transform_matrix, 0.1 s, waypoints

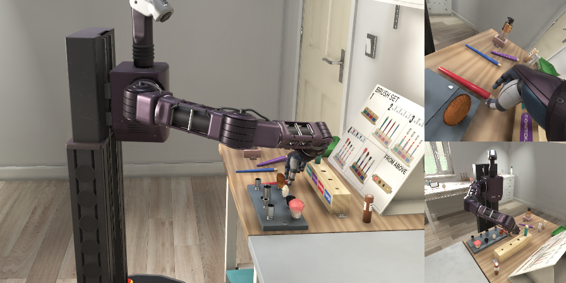R 498 -82 22, -23 -3 -97, -16 99 0, 15, tips 12 20 105, 12 59 105, 5 36 62, -8 34 55, -18 33 50. Base. Camera 351 -1564 637, -5 95 -32, 100 6 1
matrix: -0.960 -0.163 -0.225 0.498 -0.160 0.987 -0.035 -0.082 0.228 0.002 -0.974 0.022; gripper: 0.015; thumb: 0.012 0.020 0.105; index: 0.012 0.059 0.105; middle: 0.005 0.036 0.062; ring: -0.008 0.034 0.055; little: -0.018 0.033 0.050
base: 0.000 0.000 0.000

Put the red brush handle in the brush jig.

matrix: -0.962 -0.165 -0.216 0.497 -0.161 0.986 -0.034 -0.078 0.219 0.002 -0.976 0.015; gripper: 0.014; middle: 0.005 0.036 0.063; ring: -0.008 0.034 0.054
